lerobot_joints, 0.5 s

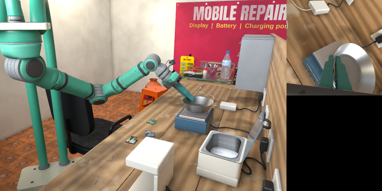R joints -129 57 57 105 136 79 -51, 143 750 116, 31 68 -66, 91 -2 41, 6. Camera 1073 165 487, -90 31 -32, 33 94 0
{"j1.pos": -129.3, "j2.pos": 56.9, "j3.pos": 57.2, "j4.pos": 104.9, "j5.pos": 136.0, "j6.pos": 79.4, "j7.pos": -50.9, "grip.pos": 4}

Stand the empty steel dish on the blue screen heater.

{"j1.pos": -129.3, "j2.pos": 57.1, "j3.pos": 57.2, "j4.pos": 104.5, "j5.pos": 135.4, "j6.pos": 80.0, "j7.pos": -50.7, "grip.pos": 0}
